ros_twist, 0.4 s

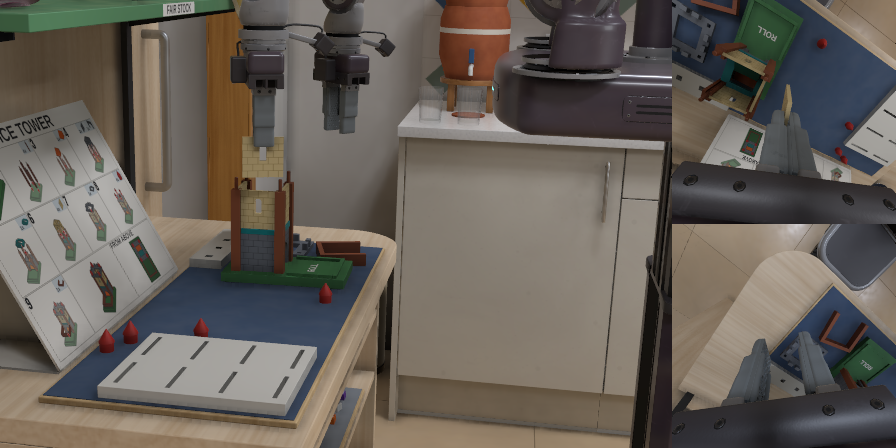R 420 -237 208, 1 0 -100, -76 65 -1, 32. L 470 88 234, -1 1 -100, -34 94 2, 3. Base. Camera 112 1452 467, 18 -95 -25, -98 -19 2

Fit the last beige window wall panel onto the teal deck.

right_twist: {linear: {x: 0.000, y: -0.001, z: 0.000}, angular: {x: 0.00, y: 0.00, z: 0.00}}
right_gripper: {position: 0.032}
left_twist: {linear: {x: 0.037, y: -0.197, z: 0.009}, angular: {x: -0.01, y: 0.01, z: -0.58}}
left_gripper: {position: 0.000}
cmd_vel: {linear: {x: 0.000, y: 0.000}, angular: {z: 0.000}}
